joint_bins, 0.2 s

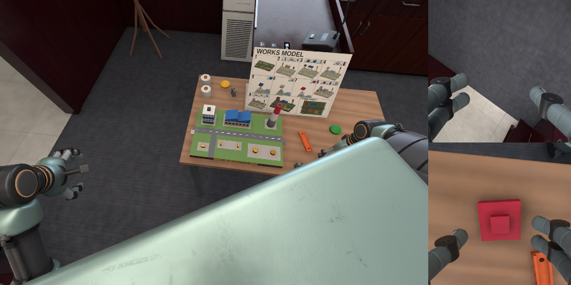R joints -37 64 75 75 -48 -86, 219 -623 53, 0 0 -100, 37 93 0, 69, tips 0 -44 145, 12 43 147, -12 43 147. L joints -6 16 139 14 -105 3, 426 264 305, 46 0 -89, -88 16 -45, 66, tips 0 42 145, 12 -41 147, -12 -41 147. Torso joints 888. Base. Camera 110 -26 830, 43 -18 -89, -38 -92 0

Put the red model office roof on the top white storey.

128 128 127 129 129 126 140 128 128 128 128 128 128 128 128 128 128 128 128 128 128 128 134 128 128 128 128 128 128 128 128 128 128 128 128 128
